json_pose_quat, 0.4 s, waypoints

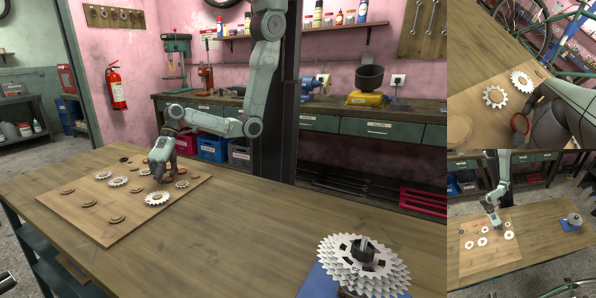R 481 -290 13, 2 -1 -100, 100 0 2, 20, tips 22 29 129, 23 83 130, 8 53 82, -14 49 73. Base. Camera 1150 226 450, -86 -36 -37, -37 93 -5
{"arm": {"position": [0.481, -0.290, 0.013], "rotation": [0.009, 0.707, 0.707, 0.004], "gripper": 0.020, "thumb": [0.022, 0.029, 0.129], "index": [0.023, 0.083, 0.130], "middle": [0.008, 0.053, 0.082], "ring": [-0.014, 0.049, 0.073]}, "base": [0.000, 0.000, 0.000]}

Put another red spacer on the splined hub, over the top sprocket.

{"arm": {"position": [0.482, -0.289, 0.023], "gripper": 0.005, "thumb": [0.022, 0.031, 0.128], "index": [0.024, 0.079, 0.129]}}
